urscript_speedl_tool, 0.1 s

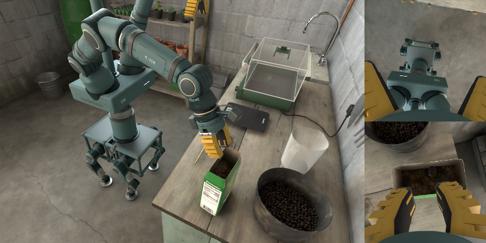R 117 411 391, 40 87 -29, -54 -3 -84, 29. L 60 186 854, 0 100 0, -45 0 -89, 87. Camera 635, 2 64 77, 100 -3 0

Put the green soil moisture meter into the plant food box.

speedl(in_tool([-0.116, -0.184, 0.008, -0.14, -0.33, -1.13]), a=5) # right
rq_move(77) # right
speedl(in_tool([0.000, 0.001, 0.000, 0.00, 0.00, 0.00]), a=5) # left
rq_move(1) # left
